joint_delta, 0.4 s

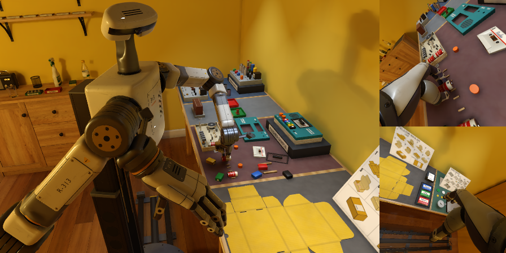R joints -50 70 95 119 93 -98 10, 327 -503 491, 0 0 -100, 100 0 0, 96, tips 15 -12 123, 21 106 124, 4 106 125, -13 107 122, -28 104 102. L joints 67 49 -113 108 -122 96 -1, 370 324 51, 0 0 -100, 30 -96 0, 21, tips 15 -29 124, 24 -65 125, 6 -65 125, -10 -41 57, -21 -40 52. Torso joints 820. Base. Camera 408 -871 891, -16 86 -48, 99 16 -5

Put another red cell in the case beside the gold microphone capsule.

R500500500500500500499500 L511682464571421444421485t501489497i499506499m500504499r499499498l500498499 B500500500
